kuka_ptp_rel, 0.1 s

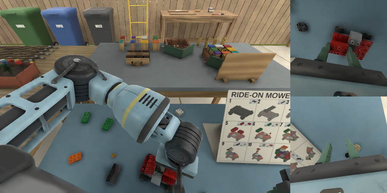R joints 122 68 -105 136 83 -81 -20, 359 -281 862, 0 -1 -100, -100 3 0, 41. L joints 117 11 -107 112 82 -75 -79, 363 -9 812, 0 -1 -100, 3 100 -1, 47. Torso joints 389. Base. Head 20 43. Camera 199 28 1297, 69 25 -68, 34 -94 0

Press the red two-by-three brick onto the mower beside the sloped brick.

L: PTP_REL {A1 -0.32, A2 -0.03, A3 -0.25, A4 -0.09, A5 -0.40, A6 0.18, A7 0.06}
L: GRIP(36.7)
